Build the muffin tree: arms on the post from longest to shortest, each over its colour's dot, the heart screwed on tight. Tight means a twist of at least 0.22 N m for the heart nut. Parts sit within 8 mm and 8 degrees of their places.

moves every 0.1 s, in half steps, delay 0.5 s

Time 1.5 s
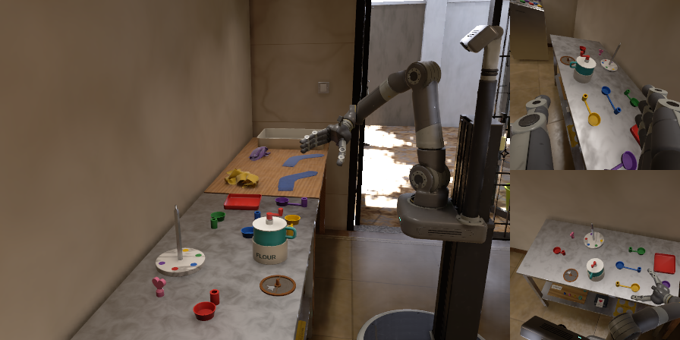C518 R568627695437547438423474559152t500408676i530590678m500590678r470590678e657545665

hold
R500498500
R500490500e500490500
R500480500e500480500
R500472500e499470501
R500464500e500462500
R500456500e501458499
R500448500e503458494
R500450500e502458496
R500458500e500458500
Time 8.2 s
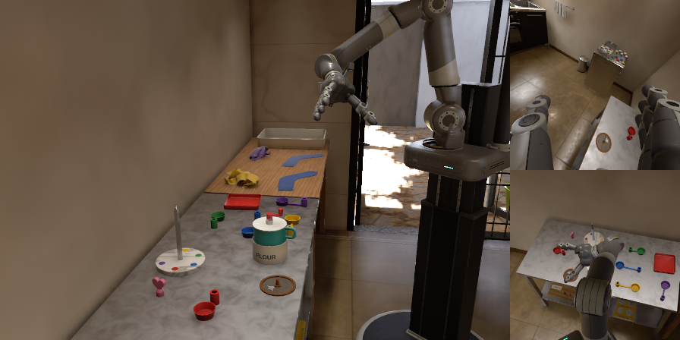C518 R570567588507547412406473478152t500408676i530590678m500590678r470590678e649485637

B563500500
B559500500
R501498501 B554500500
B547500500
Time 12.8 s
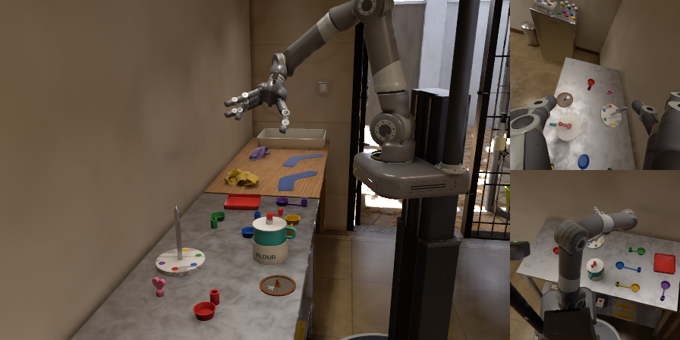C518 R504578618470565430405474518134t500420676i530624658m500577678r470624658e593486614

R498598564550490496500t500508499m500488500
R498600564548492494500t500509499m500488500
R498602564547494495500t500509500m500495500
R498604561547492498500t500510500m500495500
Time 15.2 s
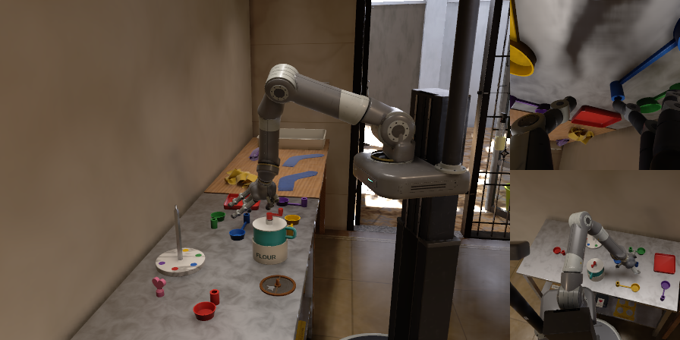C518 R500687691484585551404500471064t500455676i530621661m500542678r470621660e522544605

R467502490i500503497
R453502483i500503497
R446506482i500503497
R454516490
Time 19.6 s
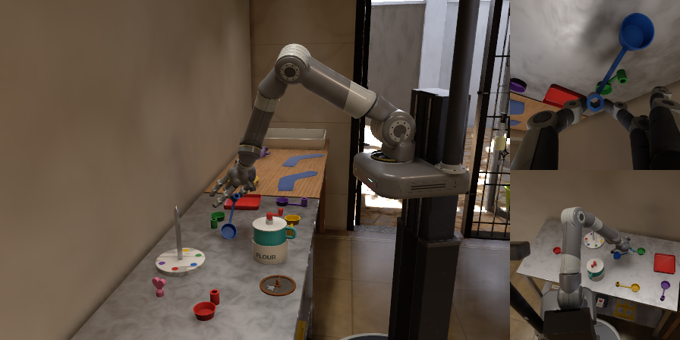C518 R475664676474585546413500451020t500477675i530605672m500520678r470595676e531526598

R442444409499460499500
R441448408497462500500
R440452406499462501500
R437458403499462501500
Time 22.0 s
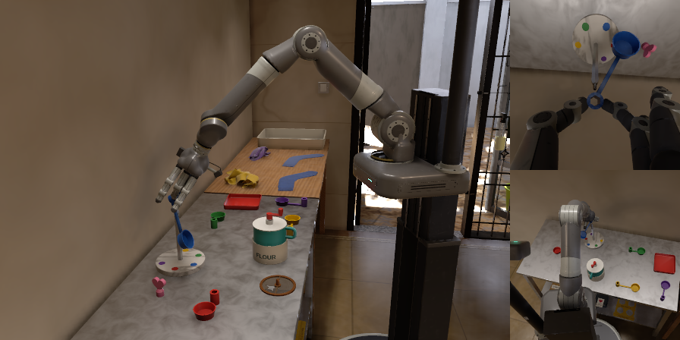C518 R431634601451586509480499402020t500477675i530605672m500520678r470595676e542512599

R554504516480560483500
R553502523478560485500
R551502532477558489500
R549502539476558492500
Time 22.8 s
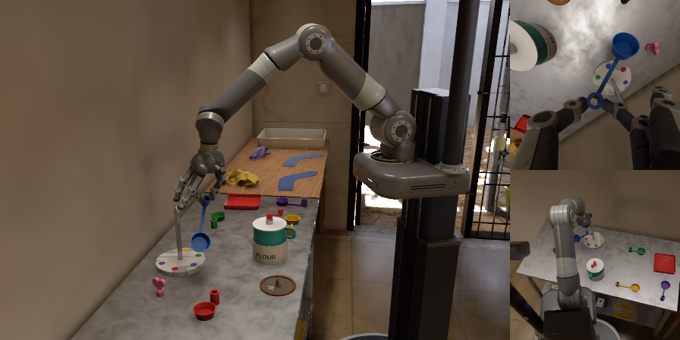C518 R456637600489598514413497452020t500477675i530605672m500520678r470595676e544511591

R537518559476558506500
R531526558475558509500
R522536558478556512500
R517548560481556515500
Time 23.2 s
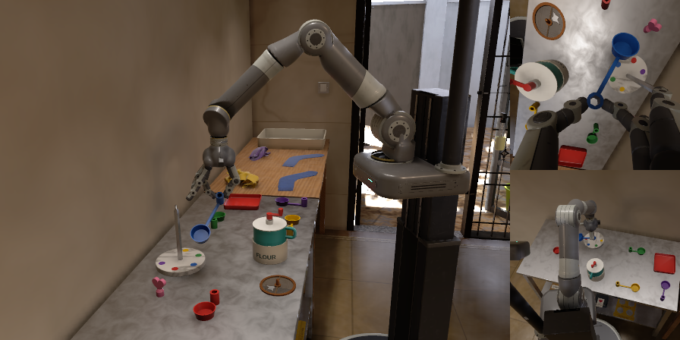C518 R467638609497600498400497496020t500477675i530605672m500520678r470595676e547508600

R508560560482556516500
R498568561484554518500e494532583
R493564549489542515500e496536582
R494552535494528511500e503534575
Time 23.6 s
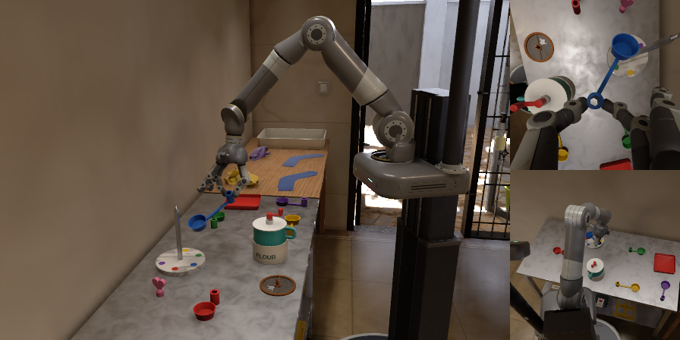C518 R475641622488598483409496541020t500477675i530605672m500520678r470595676e551505612

R494542527495522510500e509532573
R496540525497522511500e513536577
R494540527498522510500e525544593
R497538524498518507500
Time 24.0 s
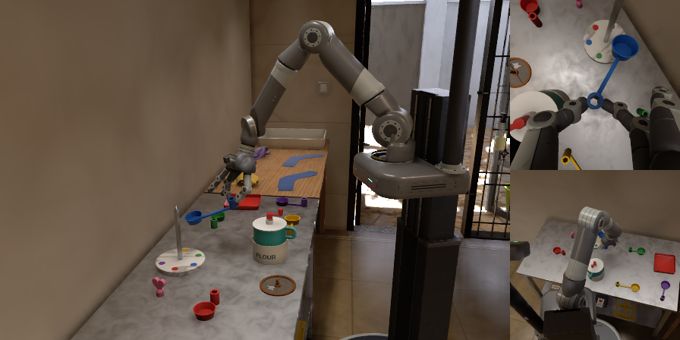C518 R476654635469593479435495576020t500477675i530605672m500520678r470595676e551510627

R500530521497512506500
R502524517497510506500
R501524516498510504500
R500522521498510504500
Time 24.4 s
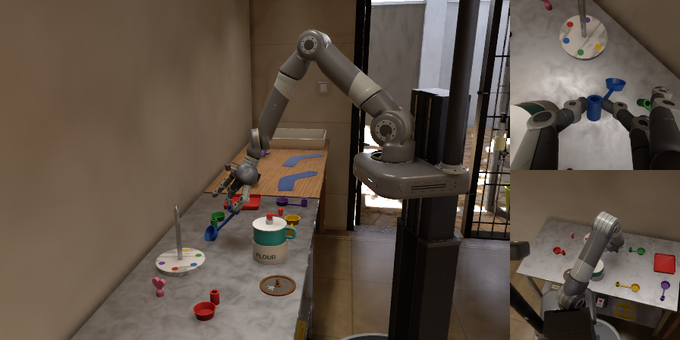C518 R475664642458589483452494588020t500477675i530605672m500520678r470595676e552517643

R500522518500510506500e542566562
R501524516500510506500
R505528520497510506500e532556541
R510534526498508504500e535556539
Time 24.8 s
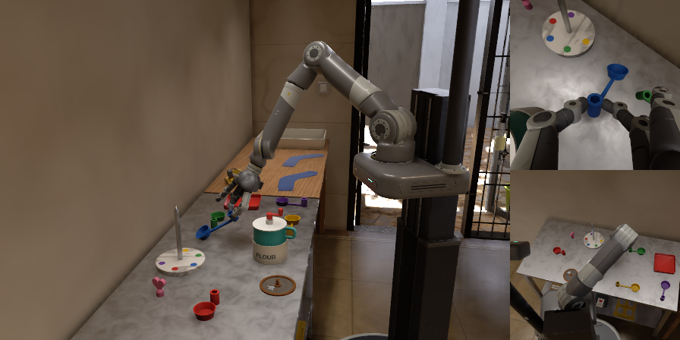C518 R475672647453587486462494592020t500477675i530605672m500520678r470595676e562530666

R513532523500506503500e532552533
R512522516e520534519
R508512509e511514509
Re503506503
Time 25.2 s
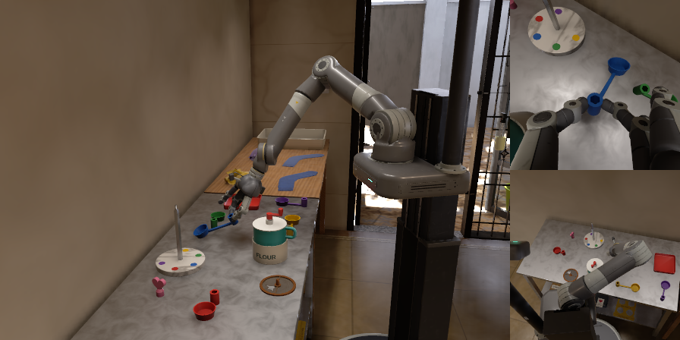C518 R475677651449585490470494595020t500477675i530605672m500520678r470595676e571544680

R500500500500502500500
hold
hold
R503514500497498511500
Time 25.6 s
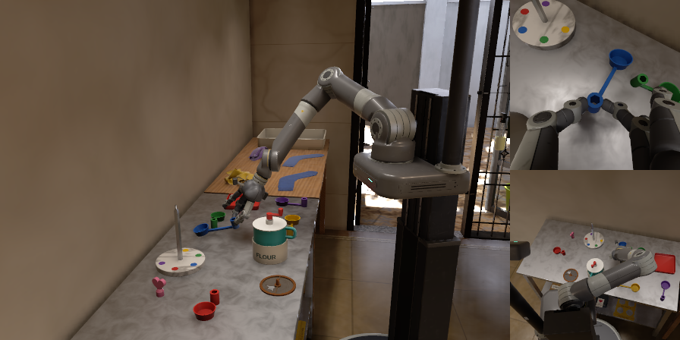C518 R477683656447584491475494597020t500477675i530605672m500520678r470595676e577553687

R504526502492498521500
R507530505489500529500e605632545
R504530502487500530500
R503530497490498525500
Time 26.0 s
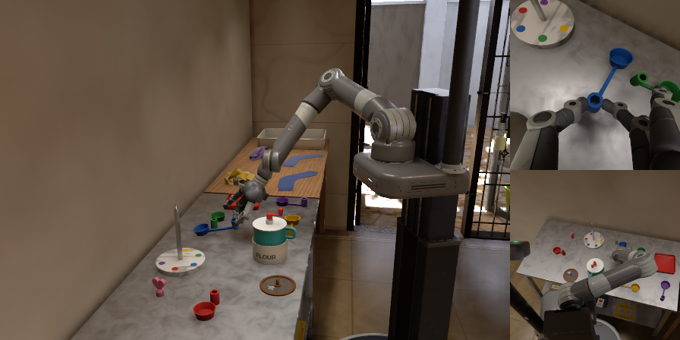C518 R477684656446584491475494597020t500477675i530605672m500520678r470595676e578555688

R503530500495500515500
R503524500497500508500
R500514500
R500506500
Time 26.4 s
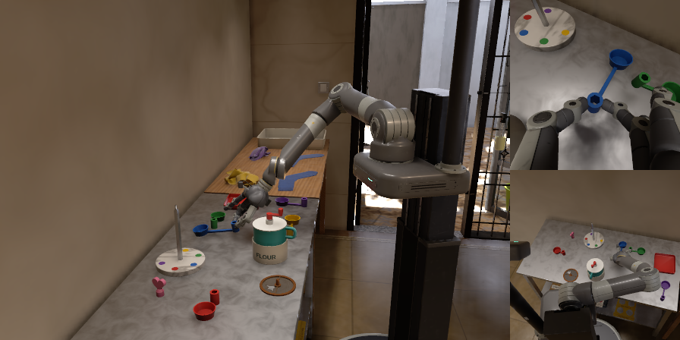C518 R478688657436576487475496597020t500477675i530605672m500520678r470595676e592573695

hold
hold
hold
R500502497t500508497i500501499m500487495
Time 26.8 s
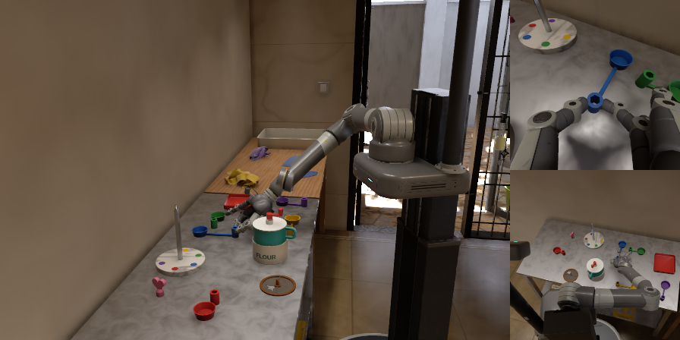C518 R478694657427566483475498597020t500477675i530605672m500520678r470595676e605592696

R499504499t500501500i500501500m500499500
R500502500t500498500m500501500
Rt500497500i500502499m500502500
Rt500496500m500503500
Rt500493500i500506496m500507500r500509496
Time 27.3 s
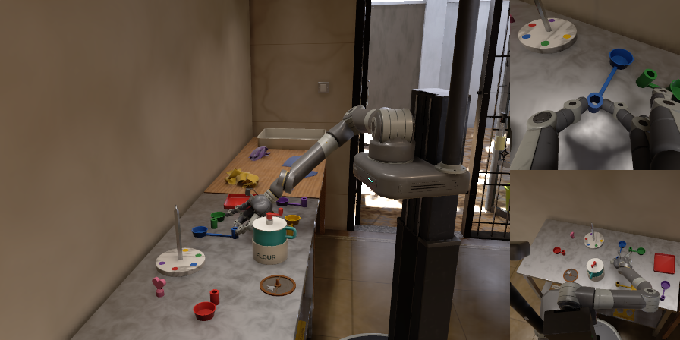C518 R478695657427566483475498597020t500477675i530605672m500520678r470595676e605593696

Ri500511492r500517491
Rt500496500i500513490r500517490
R503498500t500497500i500513490m500503500r500516489
R514484504t500490500i500509492m500510500r500515489
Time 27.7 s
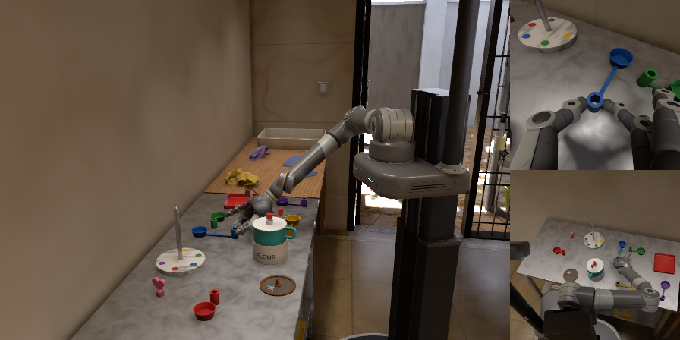C518 R478695657427566483475498597024t500475676i530605672m500523678r470595676e605594696

R528468507500498497500t500487500i500506495m500513500
R538452509502494493500t500488500r500507494
R542442505503490489500i500505496
R534450502505488485500i500503497r500502498
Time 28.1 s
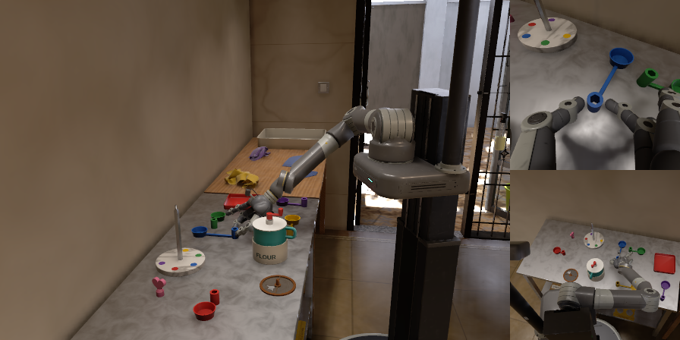C518 R478696657427566483475498597036t500469676i530614666m500529678r470608669e605594696

R516466497507484481500
R505476493507482478500
R496480493507482478500
R490484492508482479500
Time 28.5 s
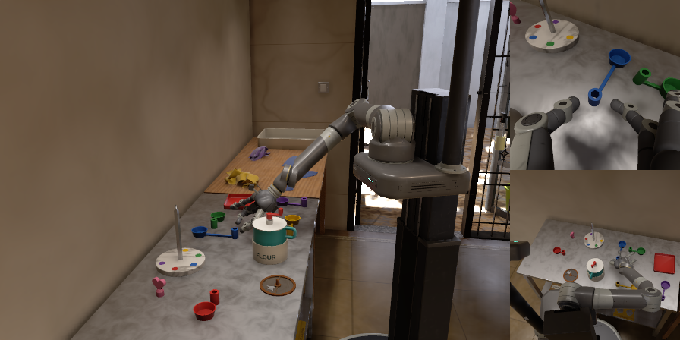C518 R484689658429568482473497596058t500459676i530622660m500540678r470623659e607583697

R488488492511480479500
R486490491512480478500
R483490491512482478500e394440397
R484492488514482477500e406456399
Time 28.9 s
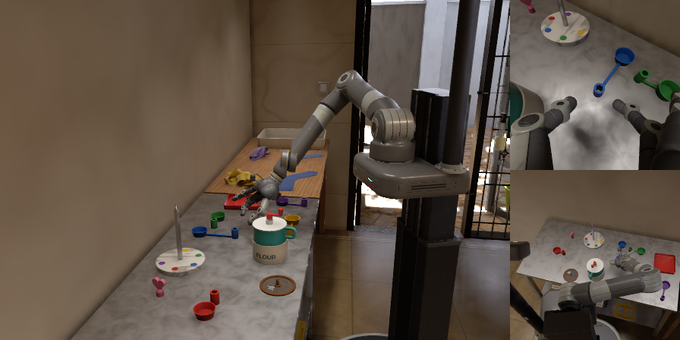C518 R489681657440577478462497593063t500456676i530624657m500542678r470625657e593554692

R486494488517480477500e412466396
R484492488517478477500e423476400
R484492485518476475500e430488401
R482494484523474474500e433494399
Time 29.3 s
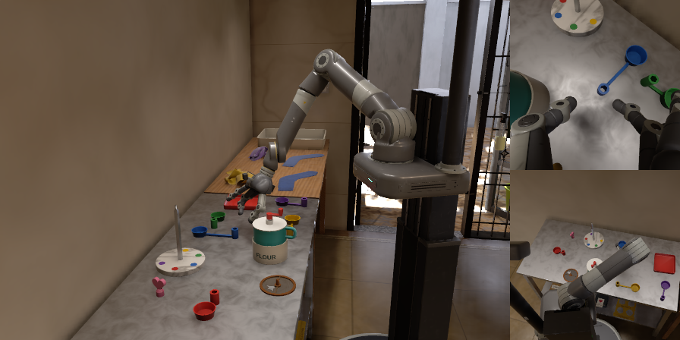C518 R487679656456587477449498586063t500455676i530625657m500542678r470625657e568534673

R480494481527470473500e437502400
R479496476533466471500e440510398
R479498473538464471500e445518397
R477498472543462472500e452522398
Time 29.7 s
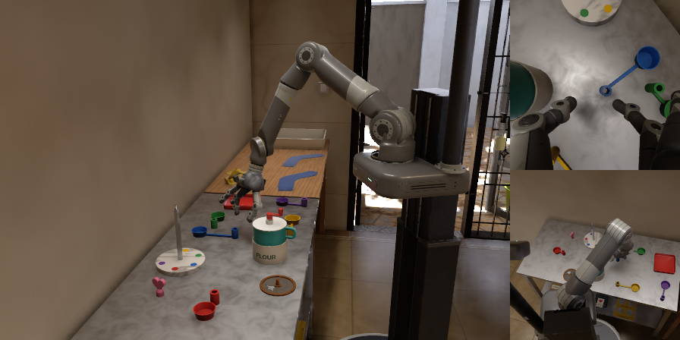C518 R484677653474595481437498577063t500455676i530625657m500542678r470625657e551526653

R479500473545462475500e456528391
R480502472545462478500
R480506472545462481500
R484520482543466485500
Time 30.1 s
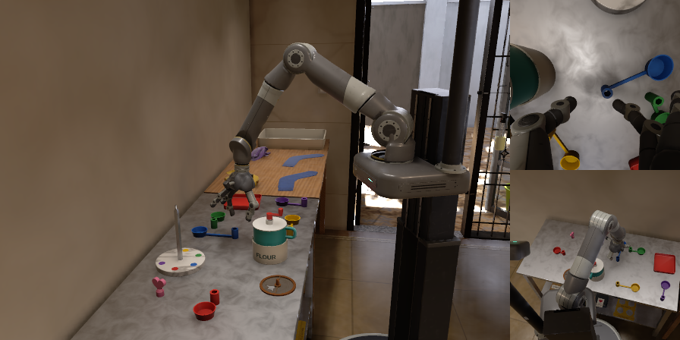C518 R481676650496600497421499561063t500455676i530625657m500542678r470625657e538526632

R490538498537472491500
R496548514524480494500
R502548523513488496500
R503538521507494499500
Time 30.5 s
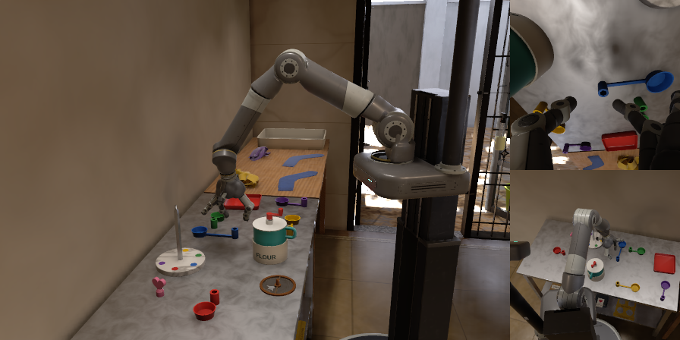C518 R476675645511595529407499536063t500455676i530625657m500542678r470625657e528531609

R502524511
R501512504
hold
hold
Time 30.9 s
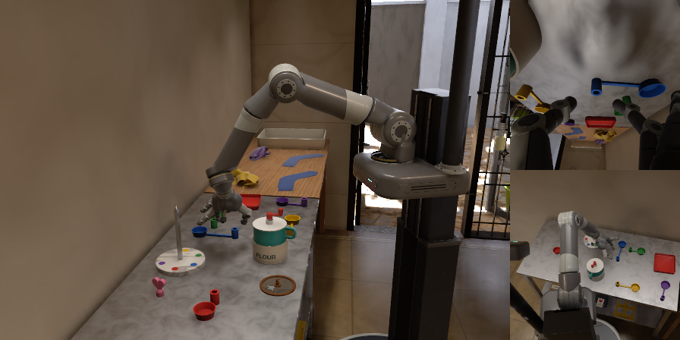C518 R474681644509583554401500517063t500455676i530625657m500542678r470625657e523543589

hold
R501502501t500501500m500499500
R502514511t500509500m500490500
R504526523t500512500m500488500
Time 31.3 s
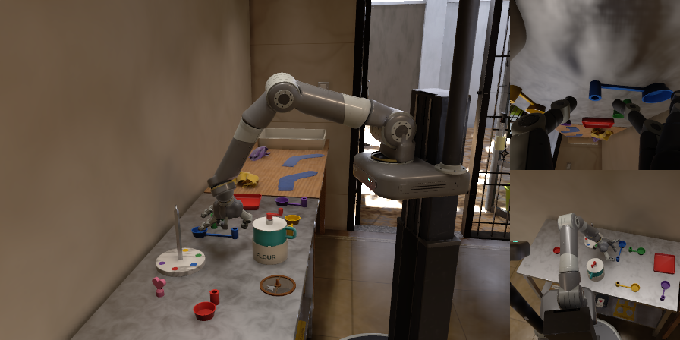C518 R474687647508582557401500514063t500455676i530625657m500542678r470625657e521549588

R504534529t500512500m500487500
R501534526t500512500m500487500
R503528519t500512500m500487500
R502518511499500501500t500512500m500489500
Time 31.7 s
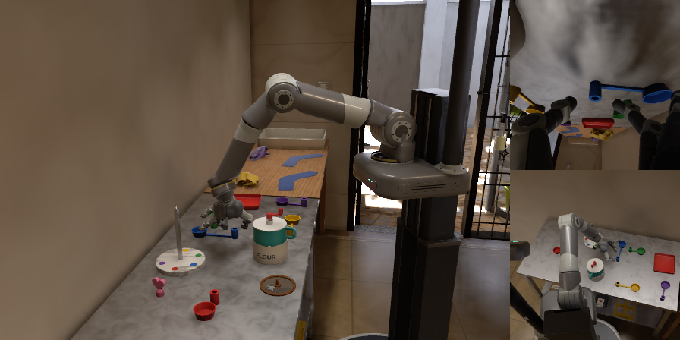C518 R474687648508582557401500514063t500456676i530625657m500542678r470625657e521549588

R501508504t500506500m500494499
Rt500501500m500498499
Rt500505498i500497502m500489496r500497503
Rt500511496i500493506m500480492r500493506
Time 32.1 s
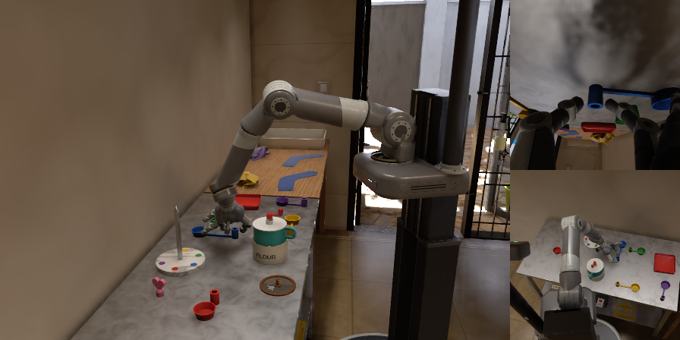C518 R475694654509582557401500514034t500469676i530625657m500527679r470625657e518555591

Rt500516494i500493506m500474489r500493506
Ri500492506r500492506
R500496500t500516494i500492506r500492506
R500478500500498500500i500492506m500476490r500492506
R502456496500496500500i500492505r500492505
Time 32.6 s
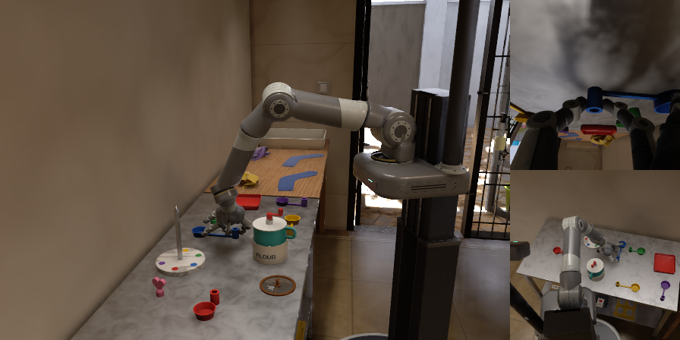C518 R475696655508582557401500514023t500475676i530624657m500521678r470625657e518556592

R507428483500488500500i500492505r500492505
R509406468500476500500i500492505r500492505
R514402447500462500500i500492505r500492505
R522410432501450499500i500492504r500492505
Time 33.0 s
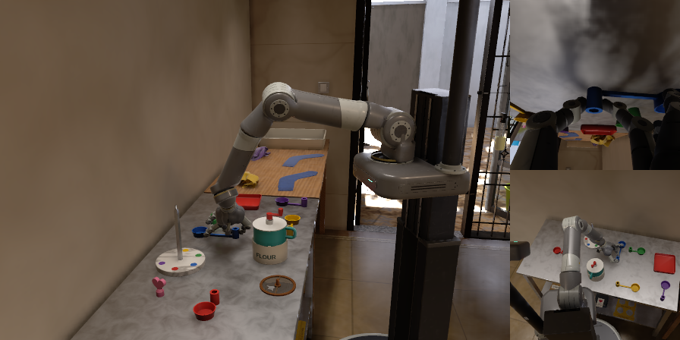C518 R475696655508582557401500514020t500476676i530615665m500519678r470616664e518556592

R522428426501444499500e568418426
R519444429501444499500i500495502e565440423
R513462445500454500500i500496502r500499500e553466428
R506474462500466500500e540484445
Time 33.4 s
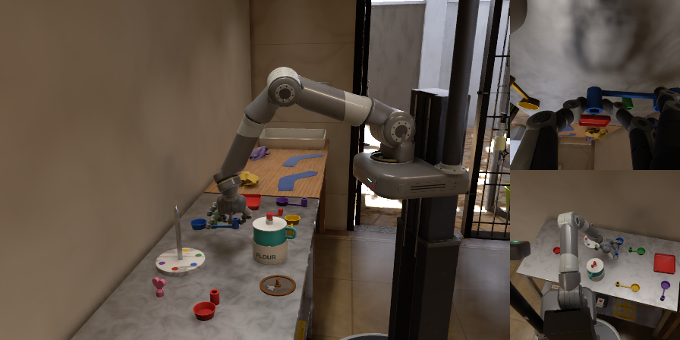C518 R476681651502582557400500503020t500476675i530606671m500519678r470606671e524541588

R501478472501472499500e533496446
R501480475500474500500r500498501e535512423
R501480472500470500500e539536397
R497476470501466501500e542546395
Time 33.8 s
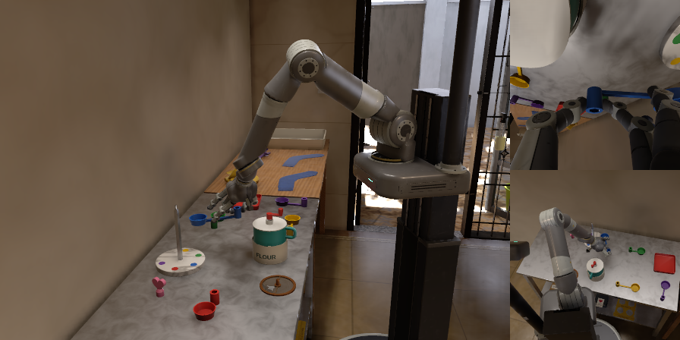C518 R480664635479582553407500463020t500476675i530597675m500519678r470599675e538523572

R496474471500466500500e538542414
R490470474501462501500e533534435
R486466470501452501500e526526455
R479462465500442500500e517514477
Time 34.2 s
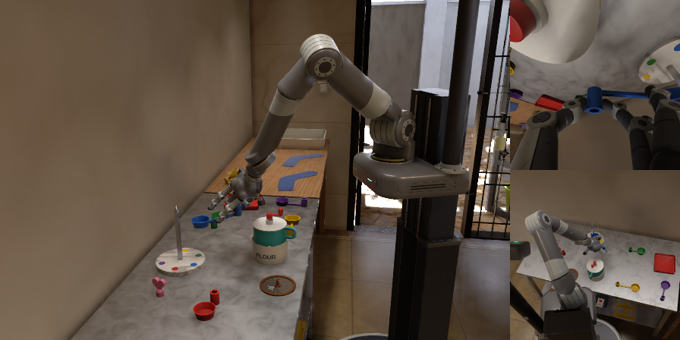C518 R481659628467582546419500441020t500476675i530595676m500519678r470598675e547522557

R473460467500438500500
R469462474499438501500
R463462477499438501500
R459464481499438501500e464484546
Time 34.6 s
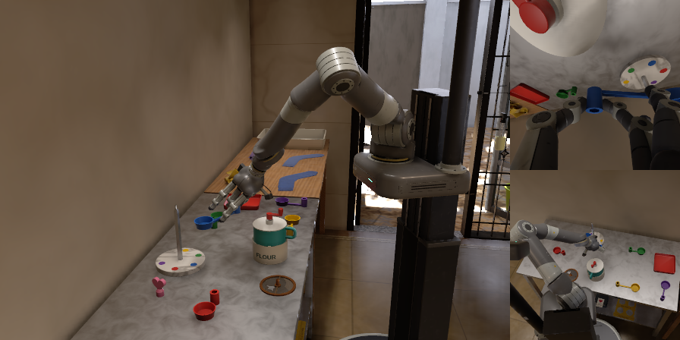C518 R479653621455582535438500421020t500476675i530594676m500519678r470596676e556530538

R451466485497438500500
R442466490499438499500
R434466498500438500500
R426468502499440501500e439508582
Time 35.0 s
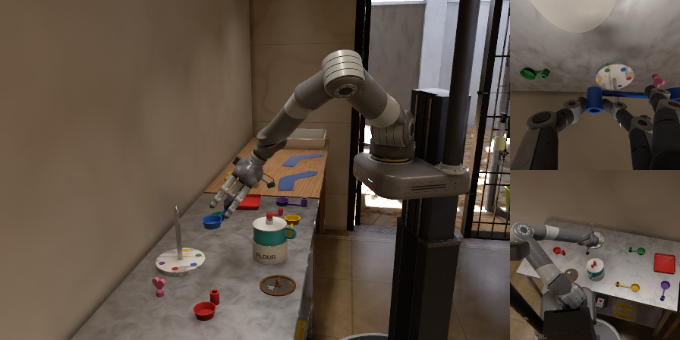C518 R474644613444582512480500402020t500476675i530594677m500519678r470596676e557530538

R417470507497440500500e434522589
R412478510497442500500
R412488504499450501500
R415498496499456501500
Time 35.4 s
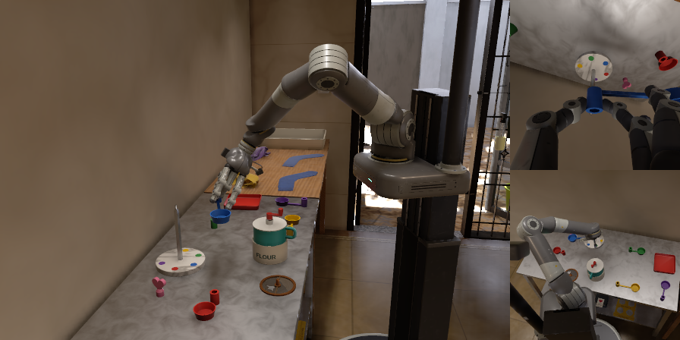C518 R463636608445582485527500404020t500476675i530594677m500519678r470596676e548527549

R430510485499468501500
R450520483499482501500
R470518481
R486512488
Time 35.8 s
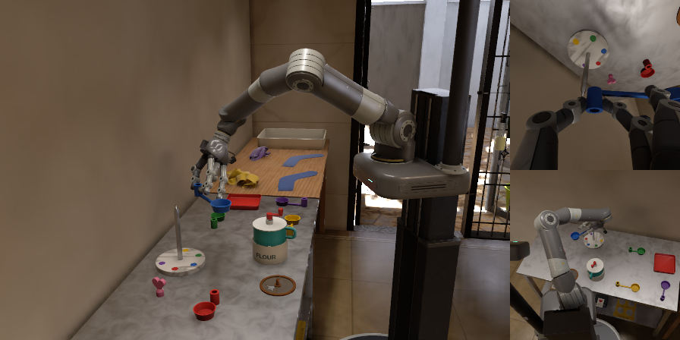C518 R446630608458582462568500426020t500476675i530594677m500519678r470596676e534532568

R495506494
R499502499500500500500
hold
hold
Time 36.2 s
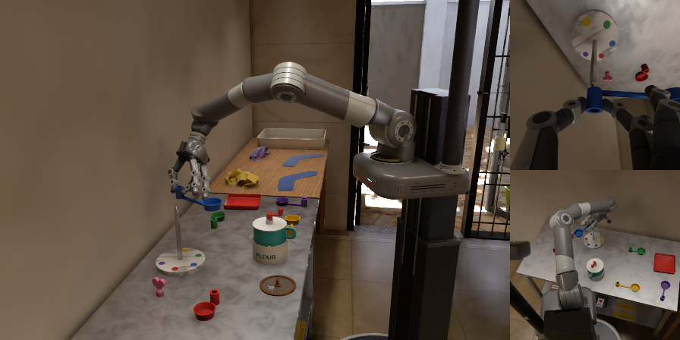C518 R431632606470582452584499446020t500476675i530594677m500519678r470596676e525542581

R496510498499502499500
R493520495496502496500
R494528497
R497530500499500499500
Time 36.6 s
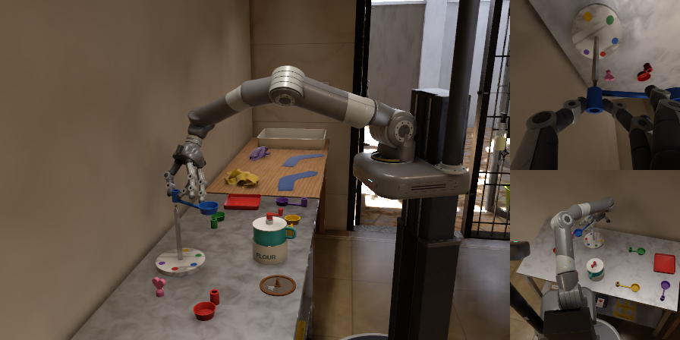C518 R429634604469582452584500446020t500476675i530594677m500519678r470596676e524543581

R500530500
R500532500e493524493
R500538500e492526494
R500548500
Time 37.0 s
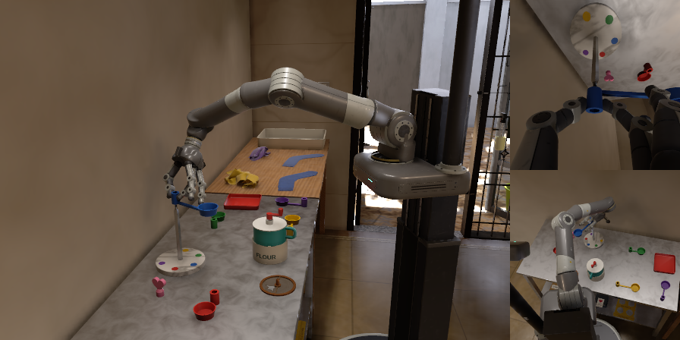C518 R428636603470582451584498446020t500476675i530594677m500519678r470596676e523545582

R499566501501500501500
R499586501
R499596499500500503500
R499598499
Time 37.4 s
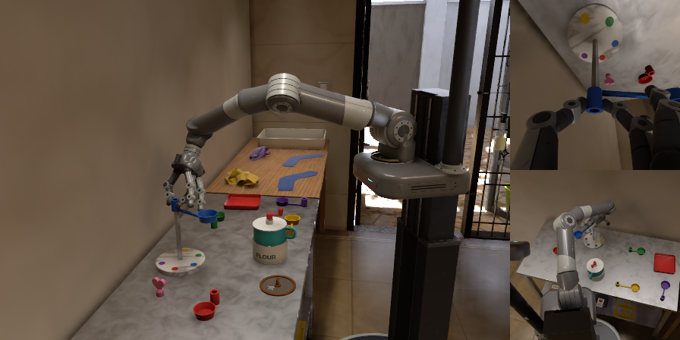C518 R428643603471582450584497446020t500476675i530594677m500519678r470596676e521550582

R497598500501502504500
R499596499e493568498
R499584499
R499566499501500501500
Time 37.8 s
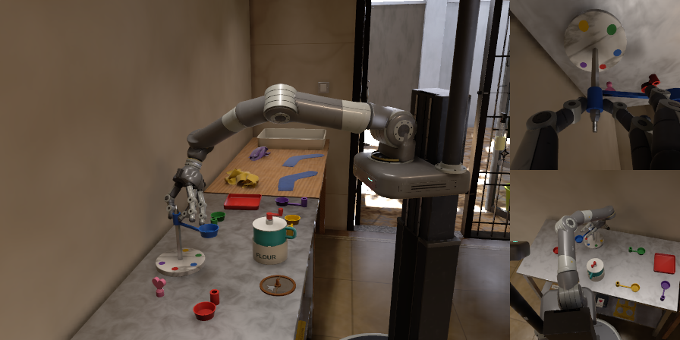C518 R428658603471582451584497446020t500477675i530594677m500520678r470596676e519558583

R500542500
R500522500
R500510500
hold
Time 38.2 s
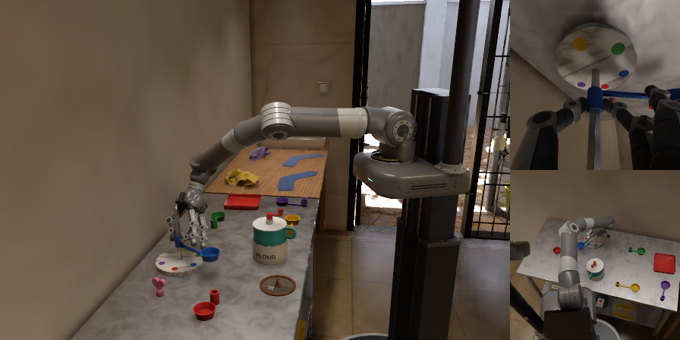C518 R428680603469582451584499446020t500477675i530594677m500520678r470596676e516573585

Rt500514495m500477491r500499500
R500500500501500501500
hold
hold
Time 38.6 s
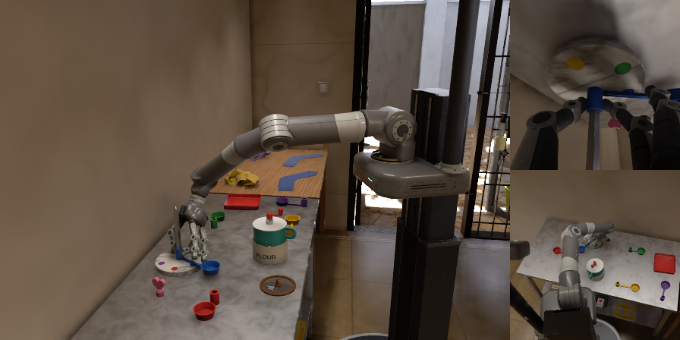C518 R428690603469582451584500446020t500476675i530594677m500520678r470596676e515580586

Rt500511496m500482493
R500502500t500504499m500494498
Rt500499500m500501500
R500502500t500498500m500502500
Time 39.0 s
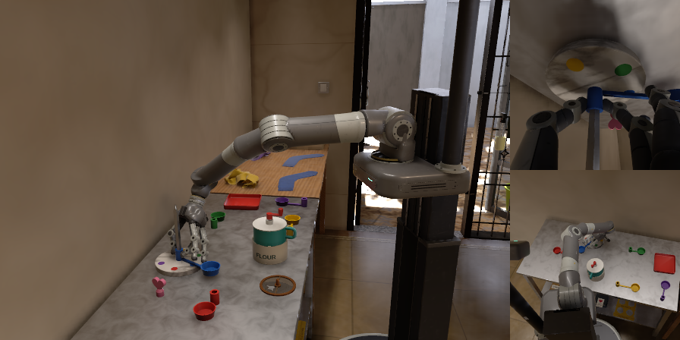C518 R428691603468582452584500446020t500476675i530594677m500520678r470595676e516581586

Rt500497500m500503500
Rt500496500m500504500
Rt500493500i500515492m500509500r500514492
Rt500495500i500517491m500507500r500520489
Rt500497500i500521487m500504500r500522486
Ri500516489r500517488
R505490509t500492500i500513490m500508500r500511491
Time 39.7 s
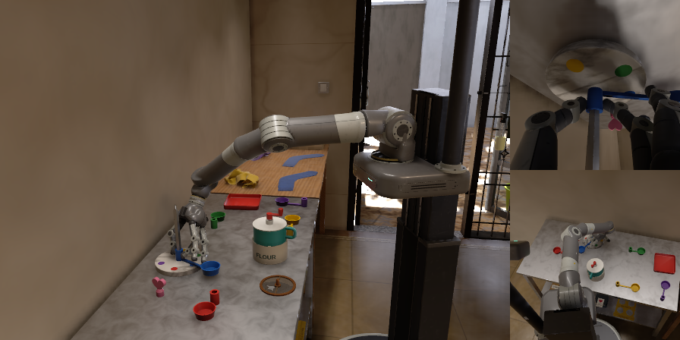C518 R428691603468582452584501446025t500474676i530594677m500522678r470595676e516581586

R514476522t500487500i500509493m500513500r500507494
R526458544r500504497
R536446567
R541442587i500501499
